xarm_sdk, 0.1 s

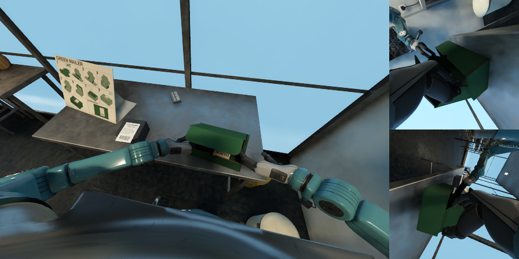R 370 -173 145, 86 15 -49, -16 99 2, 67, tips 15 15 125, 25 93 123, 2 102 127. L 422 91 110, 91 -18 -37, 20 98 4, 0, tips 17 -41 121, 24 -55 127, 4 -53 128. Base. Head 11 53. Camera 111 13 595, 59 11 -80, 19 -98 0
right.set_servo_cartesian([370.2, -172.6, 144.5, 177.6, 60.4, -172.9])
right.set_gripper_position(597)
right.move_thumb(15.1, 15.0, 124.9)
right.move_index(25.4, 92.8, 123.2)
right.move_middle(2.2, 102.1, 126.6)
left.set_servo_cartesian([421.6, 91.4, 110.4, 174.4, 68.3, 163.1])
left.set_gripper_position(0)
left.move_thumb(16.8, -40.8, 121.4)
left.move_index(24.4, -55.1, 127.1)
left.move_middle(4.3, -53.3, 128.2)
base.move(0.0, 0.0, 0.0)
head.move(10.9, 53.1)

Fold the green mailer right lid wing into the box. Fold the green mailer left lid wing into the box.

right.set_servo_cartesian([369.3, -186.9, 166.2, 170.0, 49.8, -178.1])
right.set_gripper_position(748)
right.move_thumb(15.1, -3.0, 123.9)
right.move_index(18.4, 102.8, 118.2)
right.move_middle(6.2, 97.1, 119.6)
left.set_servo_cartesian([427.3, 104.1, 105.3, 170.7, 67.7, 160.7])
left.move_thumb(16.6, -49.0, 117.8)
left.move_index(19.6, -36.1, 119.6)
left.move_middle(4.9, -40.7, 121.8)
base.move(0.1, 0.2, 0.0)
